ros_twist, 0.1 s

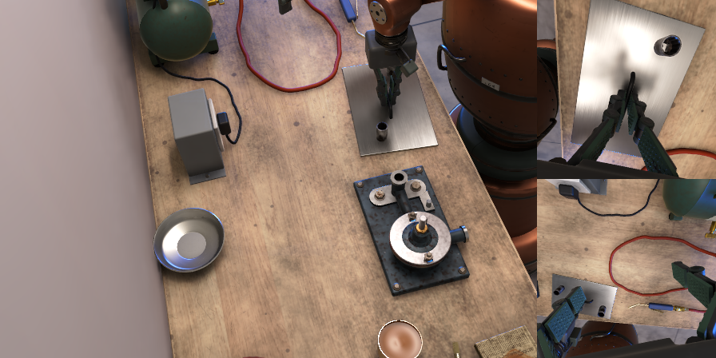R 574 -276 259, 0 0 -100, 0 -100 0, 138. L 429 -47 33, 0 0 -100, 88 -48 0, 7. Camera 1072 663 1146, -23 -51 -83, -82 55 -12

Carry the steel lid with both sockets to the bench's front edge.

right_twist: {linear: {x: 0.000, y: 0.000, z: 0.000}, angular: {x: 0.00, y: 0.00, z: 0.00}}
right_gripper: {position: 0.138}
left_twist: {linear: {x: 0.001, y: 0.001, z: -0.006}, angular: {x: 0.00, y: 0.00, z: 0.00}}
left_gripper: {position: 0.026}
